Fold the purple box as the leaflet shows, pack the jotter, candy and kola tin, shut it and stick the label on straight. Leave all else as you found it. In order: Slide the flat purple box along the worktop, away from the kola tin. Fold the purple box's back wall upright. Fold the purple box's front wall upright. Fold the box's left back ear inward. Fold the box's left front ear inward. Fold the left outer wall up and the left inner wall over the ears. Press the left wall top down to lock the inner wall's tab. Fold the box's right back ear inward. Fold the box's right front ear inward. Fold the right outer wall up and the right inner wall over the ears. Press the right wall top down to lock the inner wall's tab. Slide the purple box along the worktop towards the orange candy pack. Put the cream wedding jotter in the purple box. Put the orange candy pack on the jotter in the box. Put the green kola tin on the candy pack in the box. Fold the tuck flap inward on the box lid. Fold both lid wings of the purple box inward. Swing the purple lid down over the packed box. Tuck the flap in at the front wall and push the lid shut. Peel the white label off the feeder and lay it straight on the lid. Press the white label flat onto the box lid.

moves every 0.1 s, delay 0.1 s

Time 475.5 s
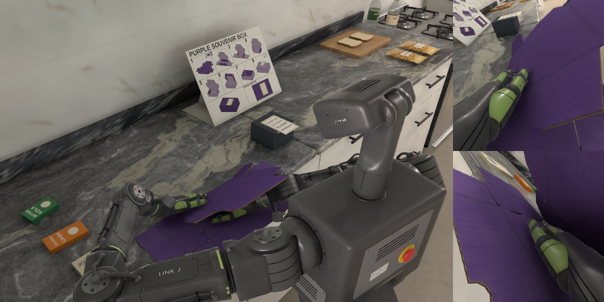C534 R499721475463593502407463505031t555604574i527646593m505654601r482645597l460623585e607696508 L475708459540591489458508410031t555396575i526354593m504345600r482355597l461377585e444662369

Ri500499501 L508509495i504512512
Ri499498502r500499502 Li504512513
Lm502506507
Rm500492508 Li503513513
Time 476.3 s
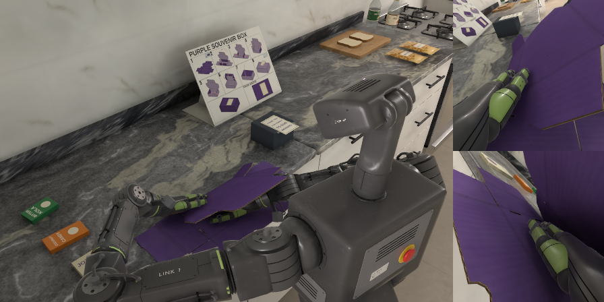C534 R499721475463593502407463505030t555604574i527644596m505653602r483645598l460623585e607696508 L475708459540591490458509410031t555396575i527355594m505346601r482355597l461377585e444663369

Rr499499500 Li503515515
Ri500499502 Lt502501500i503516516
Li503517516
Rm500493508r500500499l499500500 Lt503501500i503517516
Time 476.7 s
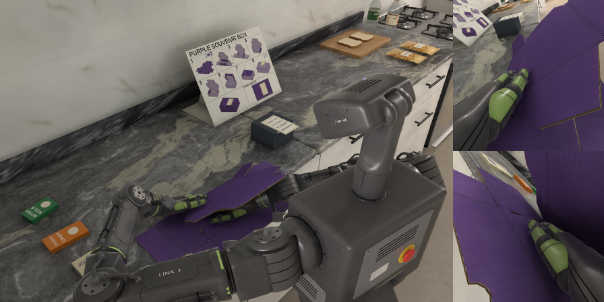C534 R499721475463593502407463505029t555604574i527644597m504653602r482644598l461622585e607696508 L475708459541591490458509410031t555396574i527355595m505346602r482355597l461377585e444663369

Ri501500500r500500498
Rr500500498 Lt502501500i503517516
Rr500501497 Lt498499500
Rm500494507r500502496 L507509494i503517516
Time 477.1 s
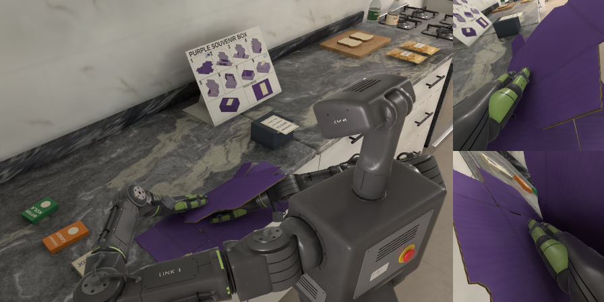C534 R499721475463593502407463505030t555604574i527644597m504653602r482644599l460622586e607696508 L475708459540591490458509410031t558397574i527356596m505347602r482355597l461377585e444663369

Ri500499500r500502495l499501499 Lm501506506
Rm500494506r499503494
Rm500493507r499503493l500501499
Ri499499502m500493507r499502495
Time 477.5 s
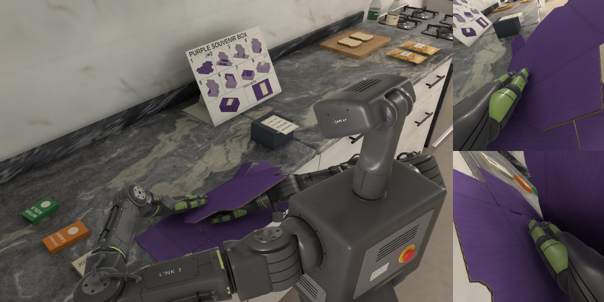C534 R499722475463593502407463505030t555604574i527644596m504655601r483645596l460623585e607696508 L475708459540591490458509410029t555396574i527356596m504347602r482355597l461377585e444663369

Ri499499502m500493507r499502495
Rm500492509r499503495 Li503518515
Rm500491510r499503496
Ri499497503m500490510r499503497 Li503517515m501505505
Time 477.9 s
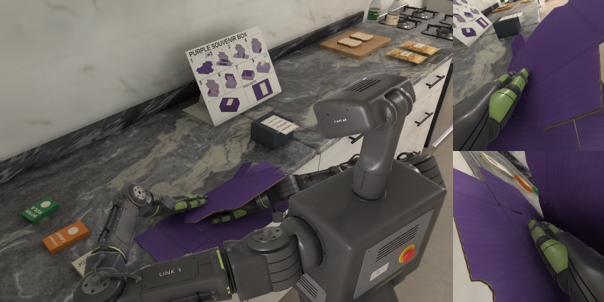C534 R499722475463593502407463505031t555604574i527645595m504655599r483644595l460623585e607696508 L475708459540591490458509410029t555396574i527356596m504347602r482355597l461377585e444663369

Li503517515
Ri499497504m500490510
Rm500490511r499503498
hold
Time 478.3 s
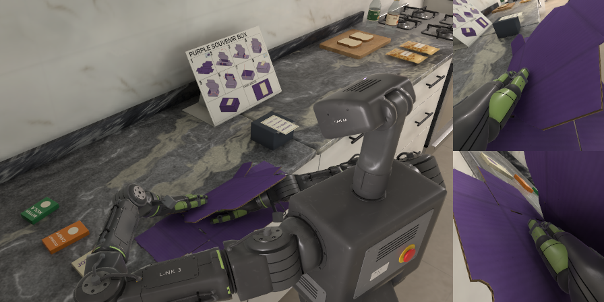C534 R499722475463593502407463505031t555604574i527644596m504654600r483644596l460623585e607696508 L475708459540591490458509410029t555396574i527356596m504347602r482355597l461377585e444663369

Ri500497503m501489511 Li503518516
Ri500498502r499502498
Ri500498502
Ri499497503r498502498
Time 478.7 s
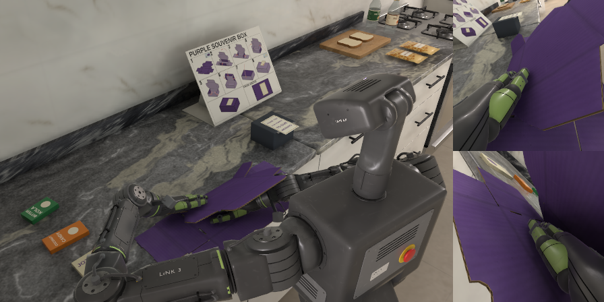C534 R499721475463593502407463505030t555604574i527644597m504654602r483645597l460623586e607696508 L475708459540591490458509410029t555396574i527356596m504347602r482355597l461377585e444663369

L507508495494505502500
L505500497492503500500
L504492500490501498500
Rm501490510 L502486502490500497500
L500483503491498495500
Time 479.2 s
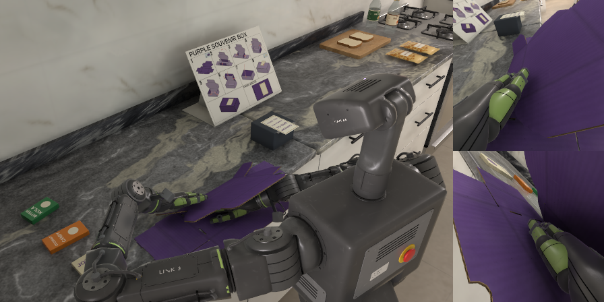C534 R499721475463593502407463505029t555604574i527643597m504653602r482645597l460623585e607696508 L475705460544589485460505408025t555396574i527362602m505351606r482355597l461377585e444662370

L500482505492496493500i502514511m500497497
L499483507494495492500i501509506m499495495
L494484511501497494500i501504503
Rr501499501 L487484515510500499500i501497498
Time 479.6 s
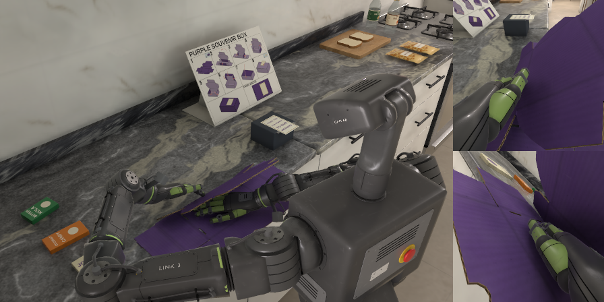C534 R499721475463593502407463505029t555604574i527643597m504653602r481647595l460623585e606696508 L474698462554582481467501406020t555396574i529375613m505348603r482355597l461377585e443662374

Rr501498502 L480485519519504505500i501495497
L474485522527506509500i498491493
Ri500499502r501499501 L472487523530507510500i497489491e500504505
Rm500491509 L472489522529507511500i497491491
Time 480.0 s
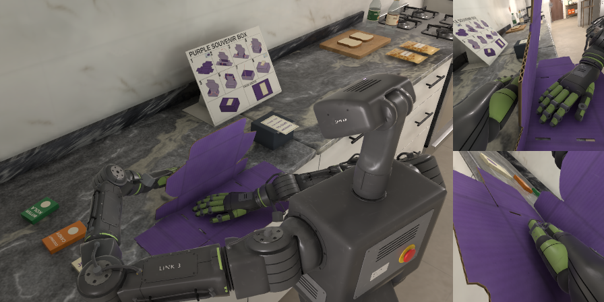C534 R499721475463593502407463505029t555604574i527643597m504653602r482645597l460623585e606696508 L464693472548588505460527412024t555396574i529367608m504347602r482355597l461377585e443663376

L473491521526506511500i499493493
Ri499499501 L475494519522504510500i500495494
Rm500492509 L479497517517502508500
L482499514512501506500
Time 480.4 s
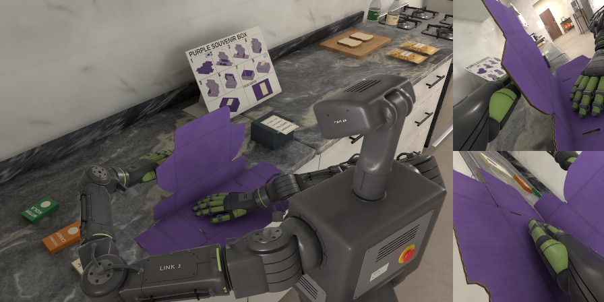C534 R499721475463593502407463505029t555604574i527643598m504653602r482645597l460623585e607696508 L452690482536587534448549430029t555396574i527358598m504347602r482355597l461377585e443666380

L487502511506499503500
Ri500499501m500493508 L490504509502497501500
L492505508500497500500
Rm500492509 L492504508500497500500
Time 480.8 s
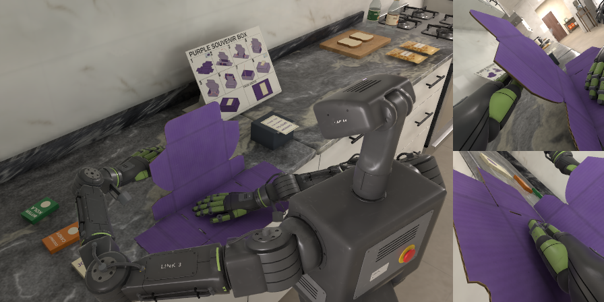C534 R499721475463593502407463505029t555604574i527643597m504653602r482645597l460623585e607696508 L446691487532585541448552433029t555396574i527357597m504347602r482355597l461377585e444669384

Rm500492508 L494503507500497500500
Ri499499500m500491509 L496502505
Rm500493507 L499501502500499501500
Ri499500500
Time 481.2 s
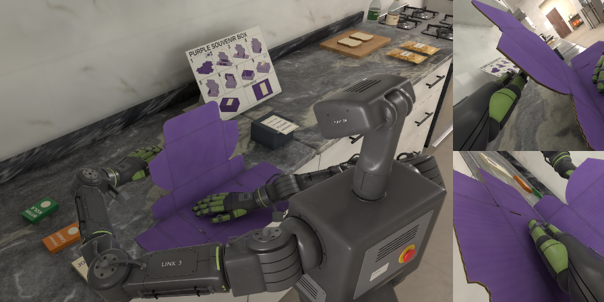C534 R499721475463593502407463505029t555604574i527643597m504653603r482645597l460623585e607696508 L443693489531585542450552431029t555396574i527357597m504347602r482355597l461377585e444670387

Ri500498502m500493507
Ri500498502m500493506r500500501 L501499500
R502503500i500499502m500493507
R502498500i500500501m500492507 L503497499500501500500
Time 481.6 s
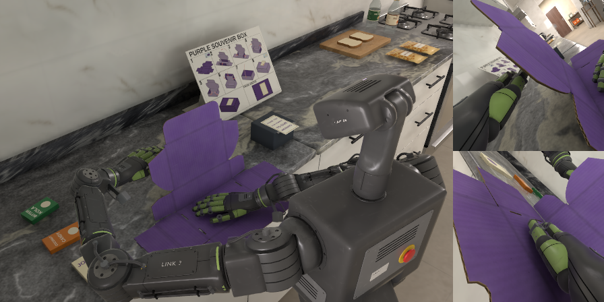C534 R499721475463593502407463505029t555604574i526643597m504653602r482645597l460623585e607696508 L443693489530585542450552431029t555396574i527357597m504347602r482355597l461377585e444670387

R503492499m500492508r500499500 L506496498
R507493498500501498500r500500499 L507495497500501500500
R511497496500502498500i500500499r500500499 L508495496500502500500
R511501496499502499500m500498502 L509494494500503500500
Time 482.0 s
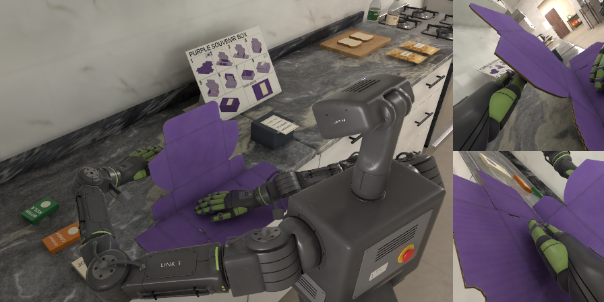C534 R500719475465594503407465506027t555604574i526643598m504649606r482645597l460623585e606695509 L445692489531585542449552432029t555396574i527357597m504347602r482355597l461377585e444669386

R508504497500502499500i500501499m500498502 L511494492500503500500
R505507498500501499500m500499502 L513494489500504500500e499495491
R502509499m500498502 L517494487499504499500
R502507499 L520497485491501496500
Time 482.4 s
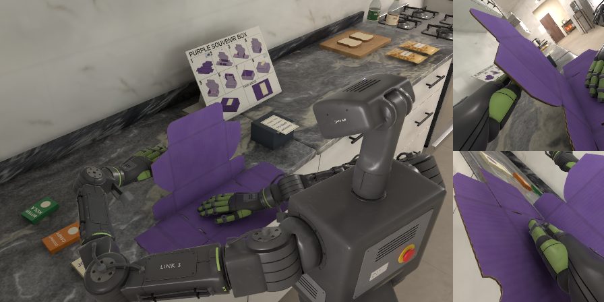C534 R503721474465594503407465508030t555604574i527644597m504653602r482644597l460623585e608697508 L449690485533585540445552434029t555396574i527357597m504347602r482355597l461377585e444668383

Rr500499501 L523502484483498493500t499500500
R501504500r500499502 L523504483479496491500
Rm501494507 L524504483479495491500t501500500
Ri501499501 L524504482479495491500
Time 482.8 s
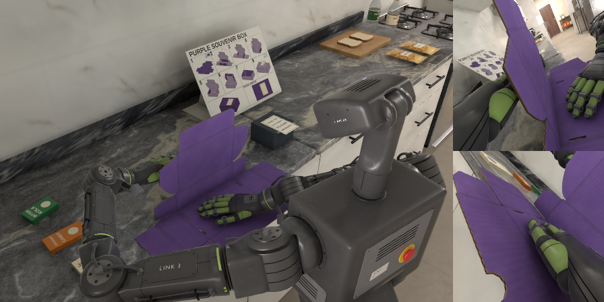C534 R503721474464593503407464508030t555604574i526644596m504654601r482645597l460623585e609698507 L459691477542589520453540421029t553396574i527357597m504347602r482355597l461377585e443665379

L524505483479495491500
L522507484479495492500
Ri500498501 L521508485480495493500e499492497
Rm501493507 L520508485480495494500
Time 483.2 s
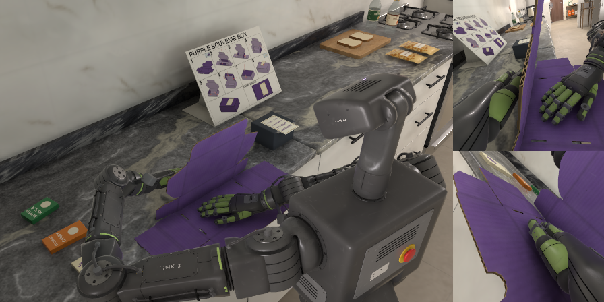C534 R503721474464593503407464508030t555604574i527644596m504654601r482645597l460623585e609698507 L469694469552585496463518409029t555396574i527357597m504347602r482355597l461377585e443663376

Ri500498502 L518508486482496495500
Rm501493508 L514509488487498498500t501501501
L509510491492501501500
Ri500498503 L506509493497503504500
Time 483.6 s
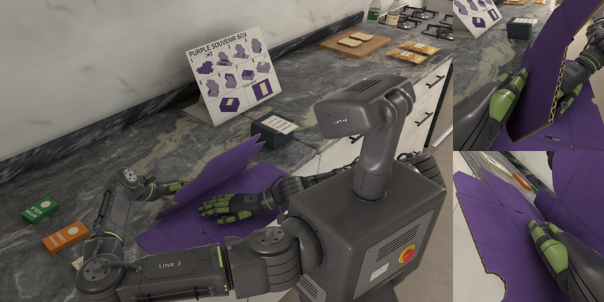C534 R503721474464593503407463508030t555604574i527643596m504654601r482645597l460623585e609698507 L475698463557580480468499405029t556396574i527357597m504347602r482355597l461377585e443661376

L504509494501505506500
L502508495505506507500
Ri500499501m502494507 L500508496506506507500
L500508498506505507500
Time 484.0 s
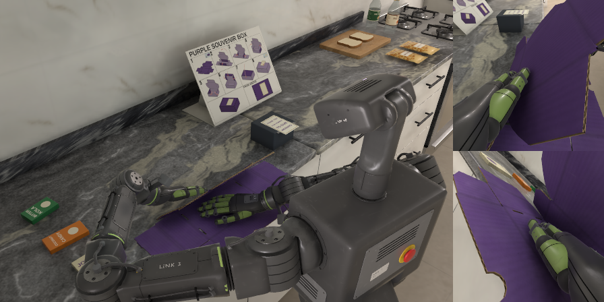C534 R503721474463593503407463508030t555604574i527643597m504654602r482645597l460623585e609698507 L476702460549585478462498408030t556396575i527356596m504347602r482355597l461377585e443661375

Rm502495506 L499509499506505506500
Rm501494507 L500509498505505506500t499500500i499501502
Rm501494506 L500508498504505505500
Rm501493507 L500505498503503503500i499503504
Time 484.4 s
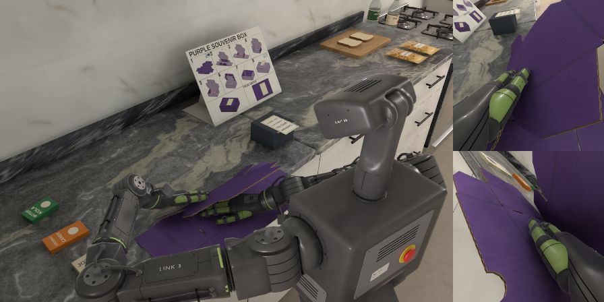C534 R503721474463593503407463508030t555604574i527643597m504654602r483645597l460623585e609698507 L475705460540590483455503411031t556396575i527354594m504346601r482355597l461377585e443662373

Rm501494506 L501503499t499499500i499502503
Lt501500500
Rm502495504r500500499 Lt500499500
Ri500501500m502495504 Li499503504
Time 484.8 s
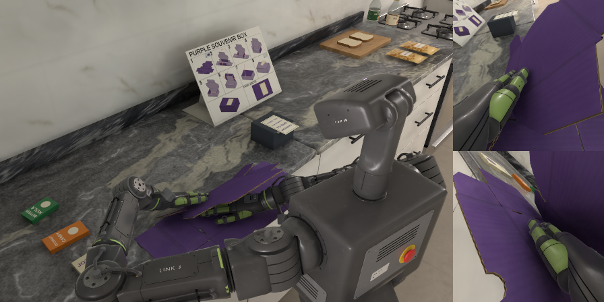C534 R503721474463593503408463508029t555604574i527643597m504653603r482645598l460623585e609698507 L475706460539591485454505411031t555396574i527354594m504346601r482355597l461377585e443662373

Rm502496503 L502503498t501500500i499504504
Rm501497502 L503504497m500502502
Rm501498501 L504505496
Ri500501499m501499500 L504506496i499506506
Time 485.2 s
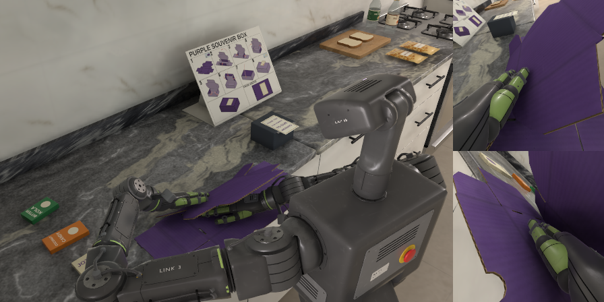C534 R503721474463593503407463508030t555604574i527644597m505653603r482645597l460623585e609698507 L475707460539591486454505411031t556396574i527354593m504346601r482355597l461377585e443663372

Rm501499499 L504506496t501501501
Ri500501499m501500498 L504506496t500501501i499507508m501503504
Ri500499501m501500498r500501500 L505507495i499508509
Rm501499499 L505507495i499509510m501504505
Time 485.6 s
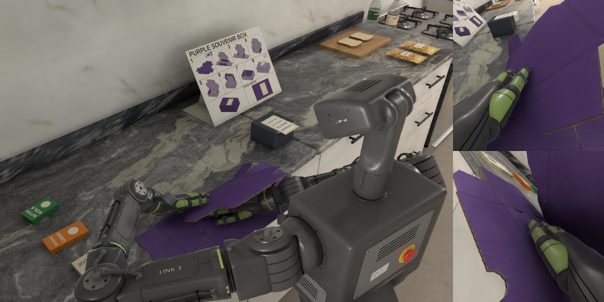C534 R503722474464593503407464508031t555604574i527645595m505655599r482646595l460623585e609698507 L475708459539591487455506411032t556396574i527354593m504345599r482355597l461377585e444663371

Ri500499501m501495504r500499502 L505507495t499500501m501505506
Rm500497503 L504506496496502502500
Ri500498502 Lt499500501i500510511m502506507
Ri499497503m500498504 Li500510512
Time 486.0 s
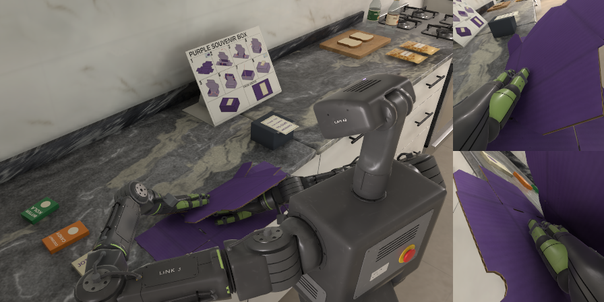C534 R503722474465593503407464508031t555604574i527646594m505655598r482647595l460623585e609698507 L476708459539591488455507411032t556396574i527354593m504344599r482355597l461377585e444663370

Li500511512m502506507
Ri499496504m500497505r500498502 L504508495i500509510m502507507
Rm500496505 L505509495i499511512m502507507
Rm500496505r500497503 L505510494t501500500m502507508
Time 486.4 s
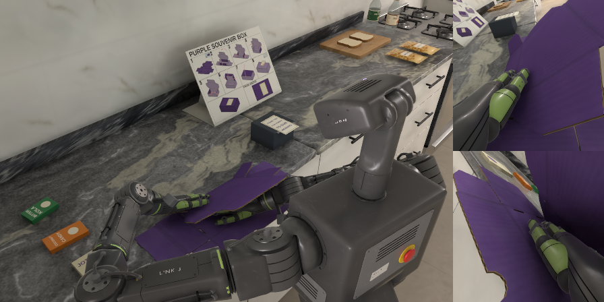C534 R503722474464593503407464508031t555604574i527644595m505655599r482647596l460623585e609698507 L476708459539591488456508411031t555396575i527354593m504345600r482355597l461377585e444663370

Ri500497503m500498503r500496504 L505510494i499512513
Rr500496504 L505510494t501500500i499513514m501508509
Rm500497504r500496504 L506510494t502501500
Ri500498503m500496505r500496505 Lm501509510
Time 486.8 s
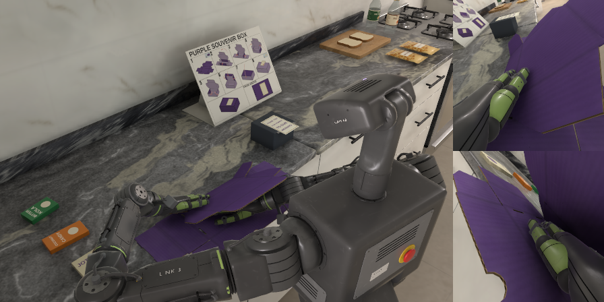C534 R503722474464593503407464508031t555604574i527644595m505655600r482645596l460623585e609698507 L476709459540591489456509410032t556396574i527354593m505345600r482355597l461377585e444663370

Rm500495506 L505510494i498515515m501510510
Rr501496505 Lt500501500i498516516
Ri500496505 Lm501510511
Rm500495505 Lt499500500m501510511
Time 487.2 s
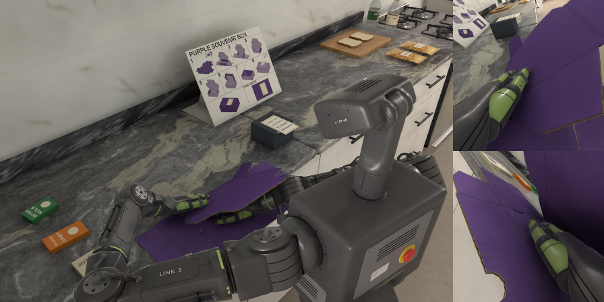C534 R503721474464593503407464508030t555604574i527644596m505654601r482645597l460623585e609698507 L476709459540591490456509410032t556396574i527354594m504345600r482355597l461377585e444663369

Li499516516
Rm500495505 Lt499499500i499517516m501511511
hold
Rm500495506 Li498518517m501511511
Li498518517m501511511
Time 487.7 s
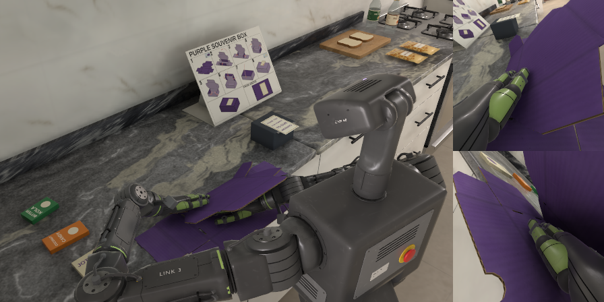C534 R502721474464593503407463508029t555604574i527643597m505654601r482645598l460623585e609698507 L476708460540591490457510410030t555396574i527355595m504346601r482355597l461377585e444663369

Ri500497503 Lt501500500i498518517
Li498519517
Rr501497503
hold
Ri501498502 Li499520517
Rm499495506
hold
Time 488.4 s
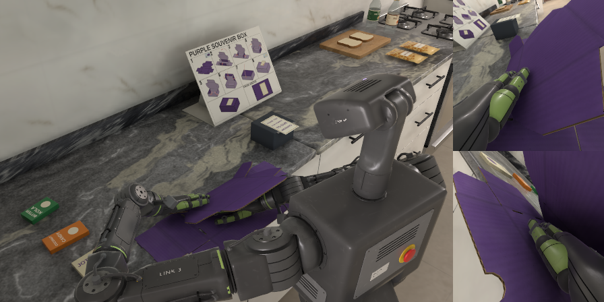C534 R503721474464593503407463508029t555604574i527643597m505654602r483644598l460623585e609698507 L476708460540591490457510410030t556396574i527356596m504347602r482355597l461377585e444663369

Rm499495505r500498503 Li498520517
Rm499496504
Ri500498502r500498502
Rm499494506r500498501 Li499520518
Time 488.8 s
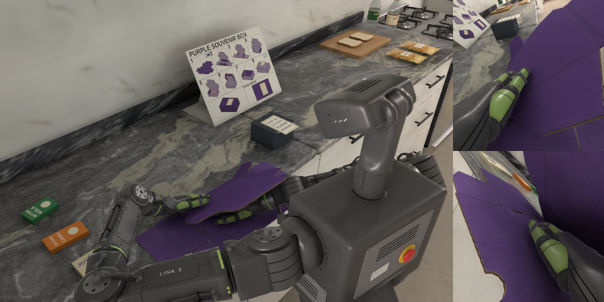C534 R503721474464593503407464508030t555604574i527643597m505654601r482645598l460623585e609698507 L476708460540591490457510410029t556396574i527356596m504347602r482355597l461377585e444663369

hold
Ri500498503r500497503
Rr501496504 Li498521518
Rr501497503 L505510493
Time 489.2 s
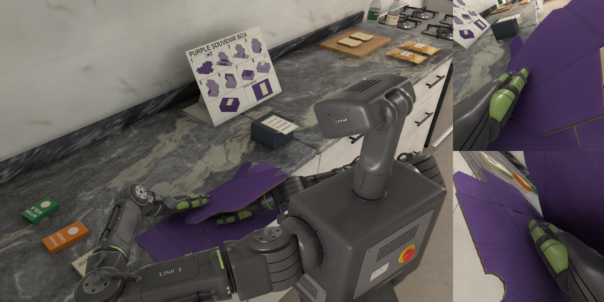C534 R503721474464593503407464508030t555604574i527644597m504654601r482645597l460623585e609698507 L476708460540591490457510410029t556396574i527356596m504347602r482355597l461377585e444663369

L503502495491502500500m502510510
Ri500499502 L501493498489500498500
Rr500498503 L499487502488498497500
Ri499499501 L498484504489497495500i498517513
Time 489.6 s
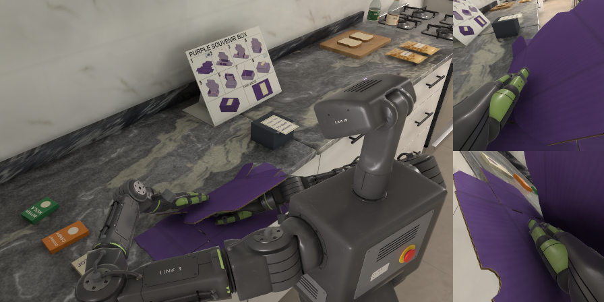C534 R503721473464593503407463507030t555604574i527644597m505653601r483644598l460623585e609698507 L476705460544589486459506409023t556396574i527363604m506353608r482355597l461377585e444663371

Rm498494507r499498503 L498483505491495493500i498513509m500505504
L498483507494494492500m499493493
L494484511501496495500i500502501m498491491e499497507
Ri499498501 L487484515509500499500i501497498m498490491e499496506
